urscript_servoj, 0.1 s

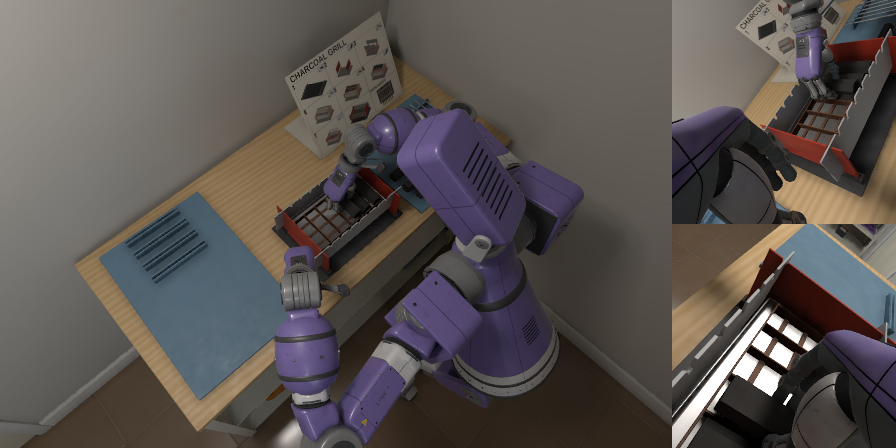R joints 106 25 -78 98 89 -75 -18, 460 25 105, -1 -21 -98, 1 98 -21, 27, tips 15 27 124, 23 68 125, 6 68 125, -10 42 57. L joints 124 104 -67 137 111 -75 2, 319 292 252, 0 0 -100, -82 57 0, 28, tips 15 -25 125, 23 -68 126, 6 -68 126, -10 -40 66. Torso joints 424. Base. Camera 18 505 1222, 32 -33 -89, -69 -72 1
servoj([1.8483, 0.4340, -1.3598, 1.7090, 1.5612, -1.3089, -0.3154]) # right
rq_move(184) # right
set_thumb([0.015, 0.027, 0.124]) # right
set_index([0.023, 0.068, 0.125]) # right
set_middle([0.006, 0.068, 0.125]) # right
set_ring([-0.010, 0.042, 0.057]) # right
servoj([2.1664, 1.8176, -1.1673, 2.3981, 1.9317, -1.3036, 0.0398]) # left
rq_move(181) # left
set_thumb([0.015, -0.025, 0.125]) # left
set_index([0.023, -0.068, 0.126]) # left
set_middle([0.006, -0.068, 0.126]) # left
set_ring([-0.010, -0.040, 0.066]) # left
set_torso([0.424])
set_base([0.000, 0.000, 0.0000])

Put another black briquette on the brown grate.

servoj([1.8306, 0.4343, -1.3681, 1.7092, 1.5434, -1.2950, -0.3191]) # right
rq_move(224) # right
set_thumb([0.015, 0.032, 0.123]) # right
set_index([0.023, 0.065, 0.124]) # right
set_middle([0.006, 0.065, 0.124]) # right
set_ring([-0.010, 0.041, 0.058]) # right
set_base([0.000, 0.000, 0.0001])
